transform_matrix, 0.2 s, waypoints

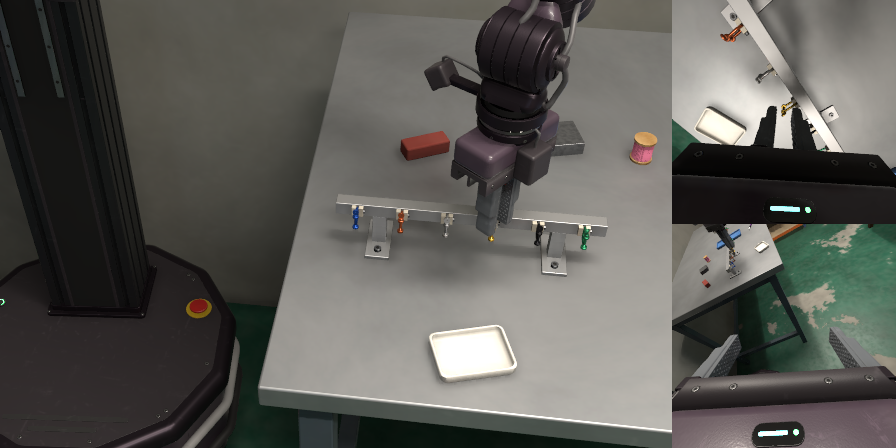R 432 -80 179, 9 85 -52, 92 -27 -28, 110. L 338 629 78, 0 0 -100, -71 70 0, 18. Camera 1098 487 754, -74 -3 -67, -4 100 0
right matrix: 0.374 0.923 0.091 0.432 0.451 -0.267 0.852 -0.080 0.810 -0.277 -0.516 0.179; gripper: 0.110
left matrix: -0.704 -0.710 0.003 0.338 -0.710 0.704 -0.002 0.629 0.000 -0.003 -1.000 0.078; gripper: 0.018

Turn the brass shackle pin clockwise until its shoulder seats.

right matrix: 0.373 0.923 0.092 0.432 0.450 -0.266 0.852 -0.080 0.811 -0.276 -0.515 0.179
left matrix: -0.305 -0.952 0.002 0.339 -0.952 0.305 -0.002 0.629 0.001 -0.002 -1.000 0.078
